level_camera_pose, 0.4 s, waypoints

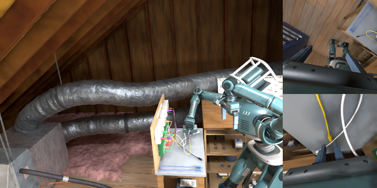R 293 992 1755, 5 83 56, -99 -1 11, 25. L 399 590 1133, 0 100 0, -14 0 99, 110. Base. Camera 1038, -4 32 95, 99 11 0
R573748689505583556401499511025 L600648533500600500486500599110 B500500500

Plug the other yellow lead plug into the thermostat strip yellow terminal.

R573748689506583556401500511025
